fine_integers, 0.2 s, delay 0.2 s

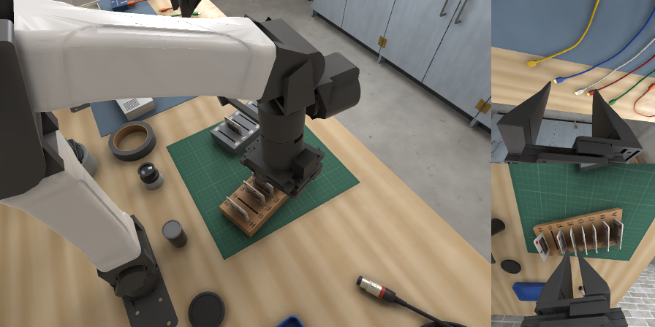R 322 -275 907, 0 -2 -100, 95 30 0, 15. L 397 295 926, -1 2 -100, 1 100 2, 75. Camera 190 -535 1340, 22 55 -81, 87 -48 -9
32228,-27544,90651,18467,25265,-217,1494,39739,29507,92589,-89,-31351,-273,7500

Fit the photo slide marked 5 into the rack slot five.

32193,-27457,90290,18537,25293,-189,1464,39738,29499,92587,-93,-31350,-272,7500
